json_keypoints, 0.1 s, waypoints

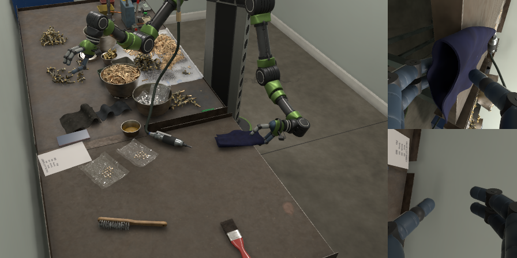R 827 -407 354, 89 -22 -39, 38 -9 92, 45, tips 0 -32 145, 12 31 146, -12 31 146. L 539 395 4, 50 -74 -44, 25 -36 90, 42, tips 0 30 145, 12 -28 147, -12 -29 146. Camera 2031 684 1286, -71 -29 -64, -40 92 2
{"right": {"points": [719.9, -380.1, 401.5, 814.5, -404.0, 324.3, 839.4, -410.0, 384.5], "thumb": [0.0, -31.7, 145.4], "index": [11.5, 30.8, 146.4], "middle": [-11.5, 30.8, 146.4]}, "left": {"points": [478.3, 484.4, 57.0, 546.4, 384.0, 31.9, 531.1, 406.5, -23.6], "thumb": [0.0, 30.1, 145.4], "index": [11.5, -28.4, 147.0], "middle": [-11.5, -29.0, 146.4]}}

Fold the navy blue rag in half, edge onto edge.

{"right": {"points": [720.3, -381.4, 402.6, 814.2, -404.1, 324.2, 839.8, -410.6, 384.3], "thumb": [0.0, -31.8, 145.4], "index": [11.5, 30.5, 146.6], "middle": [-11.5, 30.5, 146.6]}, "left": {"points": [478.5, 484.8, 57.0, 545.2, 386.0, 27.7, 532.3, 404.9, -19.2], "thumb": [0.0, 25.1, 145.3], "index": [11.5, -22.4, 147.0], "middle": [-11.5, -24.0, 146.4]}}
